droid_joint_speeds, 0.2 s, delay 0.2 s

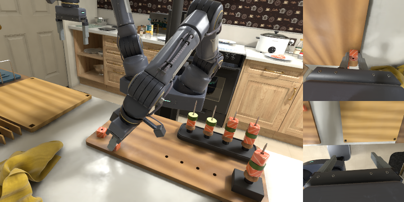R joints -18 -7 -23 103 -23 83 -2, 331 -339 261, 0 0 -100, 0 -100 0, 110. L joints -19 61 -14 66 19 58 85, 588 5 35, -4 -40 -91, 99 -11 0, 26. Torso joints 522. Base. Camera 976 228 421, -85 -26 -46, -34 94 9

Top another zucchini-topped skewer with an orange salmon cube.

[0.00, 0.00, 0.00, 0.00, 0.00, 0.00, 0.00, 0.00, 0.15, -0.17, 0.09, -0.05, -0.16, 0.42, -0.52, 0.77, 0.000, 0.000, 0.000, 0.00]
